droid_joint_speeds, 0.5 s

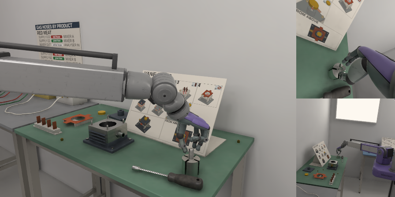R joints 39 83 281 18 -50 -31, 747 -494 908, 0 0 -100, 96 -27 0, 27, tips 15 27 122, 24 69 123, 6 69 123, -9 32 78, -18 32 70. Torso joints 699. Base. Camera 193 -888 1235, 67 70 -25, 72 -69 -1

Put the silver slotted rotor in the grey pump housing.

[0.00, -0.03, 0.003, 0.01, 0.03, -0.01, 0.71, 0.000, 0.000, 0.000, 0.000, -0.002, 0.000, 0.000, -0.002, 0.000, 0.000, 0.000, 0.000, 0.000, 0.000, 0.000, 0.000, 0.000, 0.000, 0.000]
